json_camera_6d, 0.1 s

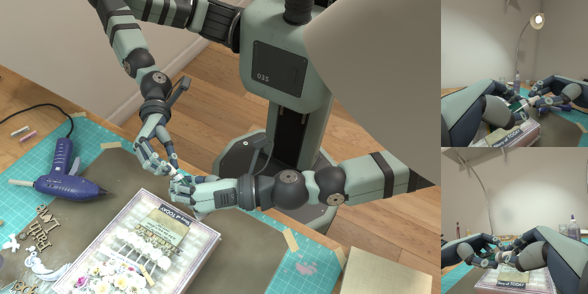R -97 36 721, 57 80 -18, -66 32 -69, 6, tips 12 30 105, 18 49 106, 3 49 105, -10 43 102. L -74 68 712, -71 -13 69, 69 -29 66, 18, tips 14 -23 104, 20 -54 105, 5 -53 105, -9 -36 47. Camera 722, -1 -63 -77
{"right": {"position": [-0.097, 0.036, 0.721], "rotation": [0.494, -0.507, -0.707, -0.656, 0.317, -0.685], "gripper": 0.006, "thumb": [0.012, 0.030, 0.105], "index": [0.018, 0.049, 0.106], "middle": [0.003, 0.049, 0.105], "ring": [-0.010, 0.043, 0.102]}, "left": {"position": [-0.074, 0.068, 0.712], "rotation": [-0.113, -0.947, -0.301, 0.690, -0.293, 0.662], "gripper": 0.018, "thumb": [0.014, -0.023, 0.104], "index": [0.020, -0.054, 0.105], "middle": [0.005, -0.053, 0.105], "ring": [-0.009, -0.036, 0.047]}}

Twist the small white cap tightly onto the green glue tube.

{"right": {"position": [-0.098, 0.037, 0.721], "rotation": [0.259, -0.370, -0.892, -0.782, 0.462, -0.418], "gripper": 0.000, "thumb": [0.014, 0.045, 0.100], "index": [0.017, 0.041, 0.103], "middle": [0.004, 0.044, 0.103], "ring": [-0.010, 0.043, 0.102]}, "left": {"position": [-0.074, 0.067, 0.712], "rotation": [-0.111, -0.948, -0.299, 0.691, -0.290, 0.662], "gripper": 0.003, "thumb": [0.015, -0.039, 0.099], "index": [0.019, -0.043, 0.102], "middle": [0.005, -0.046, 0.103], "ring": [-0.009, -0.036, 0.047]}}
